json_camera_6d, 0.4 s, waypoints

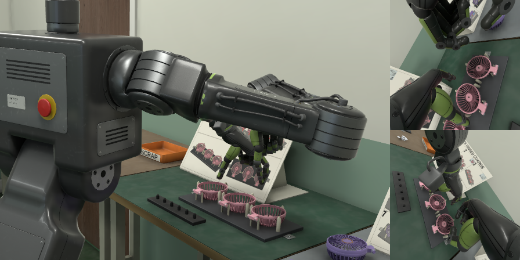R 157 84 1336, -2 98 21, 22 -20 95, 11, tips 18 29 106, 18 66 108, 6 43 74, -10 40 66, -21 39 60. L 127 128 1474, -10 94 33, -99 -9 -6, 96, tips 15 12 123, 23 -102 126, 6 -106 125, -10 -40 66, -21 -39 60. Base. Camera 555, 3 -97 -22
{"right": {"position": [0.157, 0.084, 1.336], "rotation": [-0.975, -0.069, 0.210, 0.220, -0.204, 0.954], "gripper": 0.011, "thumb": [0.018, 0.029, 0.106], "index": [0.018, 0.066, 0.108], "middle": [0.006, 0.043, 0.074], "ring": [-0.010, 0.040, 0.066], "little": [-0.021, 0.039, 0.060]}, "left": {"position": [0.127, 0.128, 1.474], "rotation": [0.027, 0.337, -0.941, -0.995, -0.086, -0.059], "gripper": 0.096, "thumb": [0.015, 0.012, 0.123], "index": [0.023, -0.102, 0.126], "middle": [0.006, -0.106, 0.125], "ring": [-0.010, -0.040, 0.066], "little": [-0.021, -0.039, 0.060]}, "base": [0.000, 0.000, 0.000]}

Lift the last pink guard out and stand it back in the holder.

{"right": {"position": [0.157, 0.084, 1.336], "rotation": [-0.975, -0.069, 0.210, 0.220, -0.204, 0.954], "gripper": 0.010, "thumb": [0.018, 0.029, 0.107], "index": [0.018, 0.065, 0.108], "middle": [0.006, 0.043, 0.074], "ring": [-0.010, 0.040, 0.066], "little": [-0.022, 0.040, 0.059]}, "left": {"position": [0.089, 0.105, 1.447], "rotation": [0.027, 0.337, -0.941, -0.995, -0.085, -0.059], "gripper": 0.096, "thumb": [0.015, 0.013, 0.123], "index": [0.024, -0.106, 0.124], "middle": [0.006, -0.106, 0.125], "ring": [-0.010, -0.041, 0.065], "little": [-0.022, -0.039, 0.059]}, "base": [0.000, 0.000, 0.000]}
